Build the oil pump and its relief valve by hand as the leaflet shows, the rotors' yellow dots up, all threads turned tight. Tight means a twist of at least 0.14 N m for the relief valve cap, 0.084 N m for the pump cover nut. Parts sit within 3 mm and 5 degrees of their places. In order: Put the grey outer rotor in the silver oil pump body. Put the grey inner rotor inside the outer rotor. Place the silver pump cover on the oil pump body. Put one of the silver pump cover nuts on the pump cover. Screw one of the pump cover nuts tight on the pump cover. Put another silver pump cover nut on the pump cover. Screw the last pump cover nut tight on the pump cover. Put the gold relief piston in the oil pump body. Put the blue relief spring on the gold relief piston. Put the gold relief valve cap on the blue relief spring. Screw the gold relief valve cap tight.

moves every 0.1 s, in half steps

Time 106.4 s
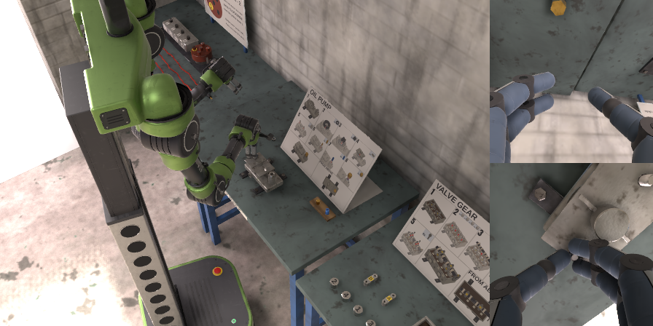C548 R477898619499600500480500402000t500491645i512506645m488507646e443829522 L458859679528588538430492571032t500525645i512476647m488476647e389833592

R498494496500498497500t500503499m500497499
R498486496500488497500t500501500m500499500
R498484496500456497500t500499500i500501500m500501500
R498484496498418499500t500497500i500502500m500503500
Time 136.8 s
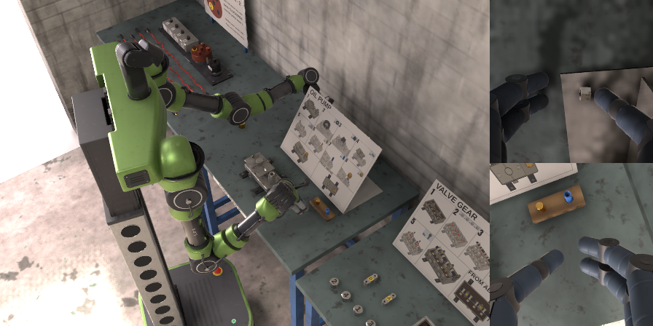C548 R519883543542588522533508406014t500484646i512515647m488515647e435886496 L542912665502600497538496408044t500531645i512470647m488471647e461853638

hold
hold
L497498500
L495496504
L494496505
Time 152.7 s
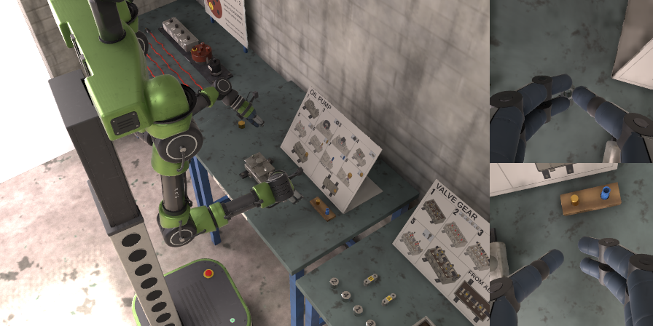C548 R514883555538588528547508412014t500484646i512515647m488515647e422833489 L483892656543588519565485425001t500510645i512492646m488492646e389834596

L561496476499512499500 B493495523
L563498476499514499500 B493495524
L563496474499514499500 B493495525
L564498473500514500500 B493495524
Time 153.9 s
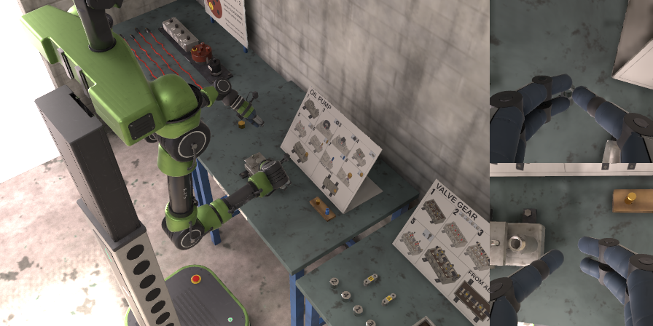C548 R503883571531588536565508424014t500484646i512515647m488515647e427833487 L483892656543588519565484426001t500510645i512492646m488492646e387831598

L559496477499512498500 B494496522
L555496478500512500500 B495496521
L553498480500512500500 B494496519
L551498480500512500500 B494496518
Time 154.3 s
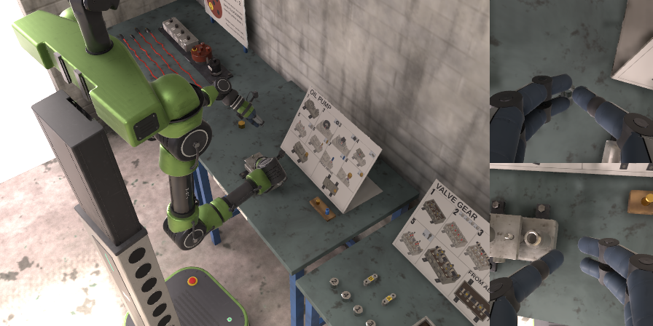C548 R499883574529588537569508428014t500484646i512515647m488515647e428833486 L483892656543588519565484425001t500510645i512492646m488492646e387829599

L546498480500510500500 B495496517
L543496482500508500500 B496497516
L539498484500508500500 B496497515
L536498487500508500500 B496497513
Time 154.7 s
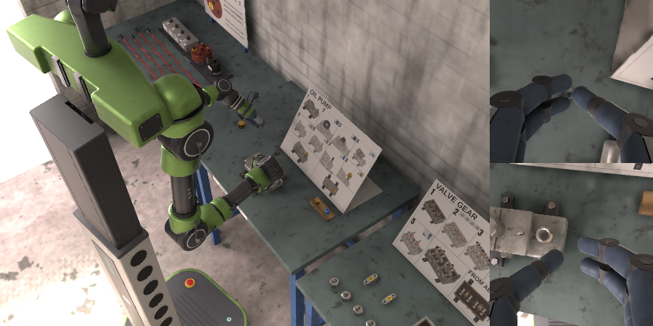C548 R496883577527588539573508432014t500484646i512515647m488515647e430833486 L484892655543588518565484425001t500510645i512492646m488492646e388827599

L530498488 B497498511
L527498487500506500500 B498499509
L522498490 B498499508
L516500493500504500500 B498498507
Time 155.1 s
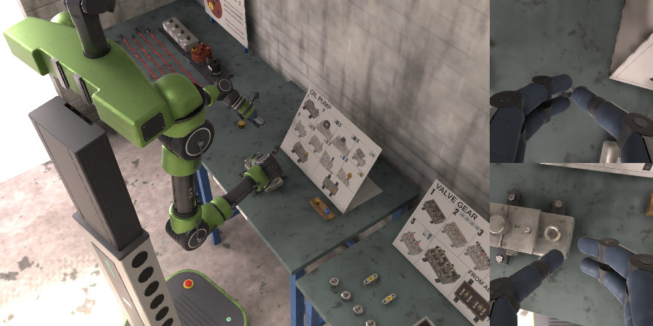C548 R494883579526588539574508434014t500484646i512515647m488515647e430833486 L484892655543588518564484425001t500510645i512492646m488492646e389826599

L513498494 B498499505
hold
L505498496500502500500
hold
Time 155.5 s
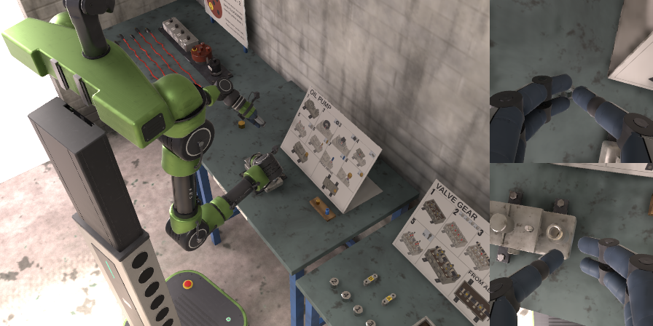C548 R493883579525588540575508434014t500484646i512515647m488515647e430833485 L485892655543588518564484425001t500510645i512492646m488492646e389825599

hold
hold
hold
hold
E489500
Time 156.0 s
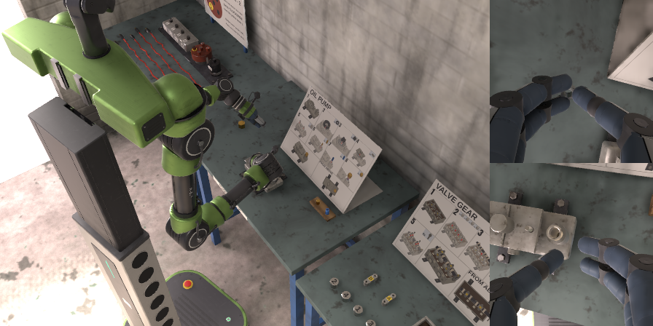C548 R494883579525588540575508434014t500484646i512515647m488515647e430833485 L485892655543589518564484425001t500510645i512492646m488492646e389825599

E464500
E434500
E412500
E411500
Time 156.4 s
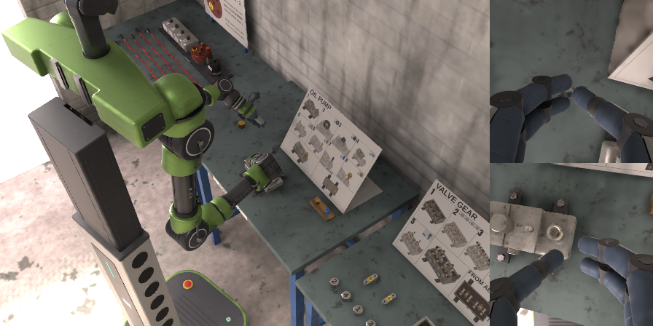C548 R494883579525588540575508434014t500484646i512515647m488515647e430833485 L485892655543589518564484425001t500510645i512492646m488492646e389825599

E433500
hold
hold
hold
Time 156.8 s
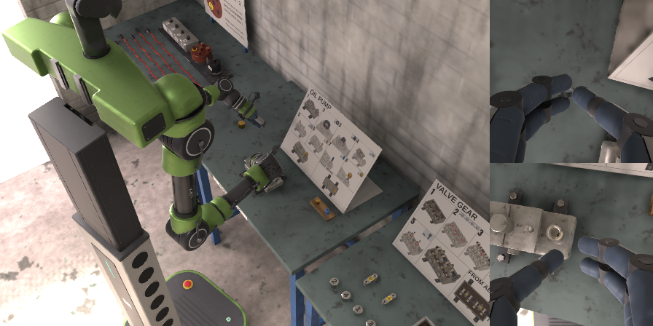C548 R494883579525588540575508434014t500484646i512515647m488515647e430833485 L485892655543589518564484425001t500510645i512492646m488492646e389825599

hold
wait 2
R497498495 L498496496500498500500
R484496473 L500488482493490502500
R469496447 L503480460486478504500
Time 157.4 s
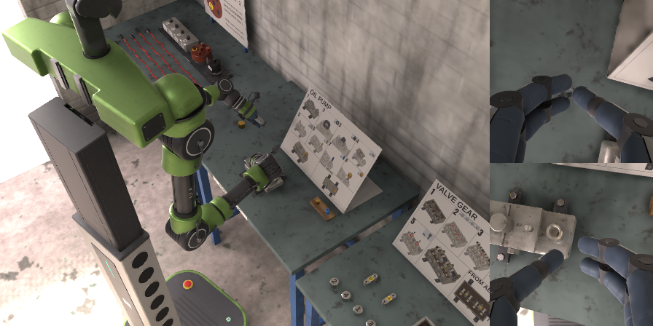C548 R493883579525588540575508434014t500484646i512515647m488515647e430833485 L485891654542589518565484426001t500510645i512492646m488492646e389826598

R457498427 L504474427479466506500
R453502423 L506472400475456508500
R464502440 L507476375476452506500
L509480360476450503500
